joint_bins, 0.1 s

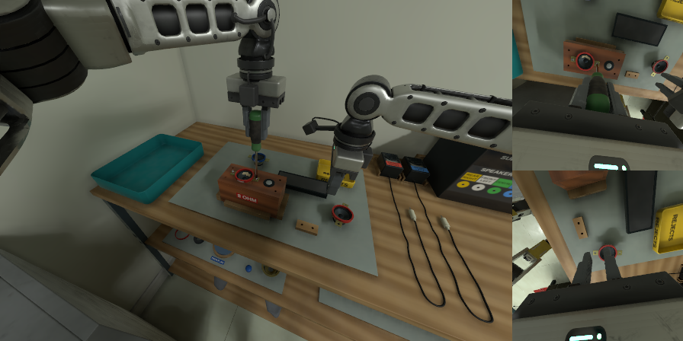R joints 95 47 -89 108 94 -94 -8, 425 -185 995, 0 -1 -100, 94 -35 1, 22. L joints 114 6 -102 64 -64 92 33, 499 3 1100, 1 -1 -100, -39 -92 1, 29. Torso joints 411. Base. Head 0 40. Camera 124 1 1294, 77 1 -64, 1 -100 0

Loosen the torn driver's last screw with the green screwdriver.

128 128 128 128 128 128 128 52 130 128 124 128 132 125 172 0 128 128 128 128 128 128
